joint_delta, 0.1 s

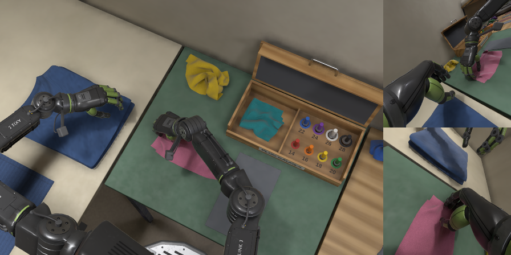R joints 70 -10 -93 49 94 -45 -33, 488 199 860, 1 -1 -100, 11 99 -1, 33, tips 15 23 124, 21 71 126, 4 71 125, -12 71 121, -27 73 109. L joints 52 87 -72 98 -25 33 107, 457 364 983, 22 -39 -89, -73 54 -42, 36, tips 15 -21 124, 21 -72 126, 4 -72 125, -12 -73 121, -28 -75 109. Torso joints 472. Base. Camera 84 -174 2371, 29 19 -94, 45 -89 -4

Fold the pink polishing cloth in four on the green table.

R493498501492499502492501t500499500i500500500m500500500r499500500l500500500 L500500500500500500500501t500500500i500500500m500500501r500500500l500500500
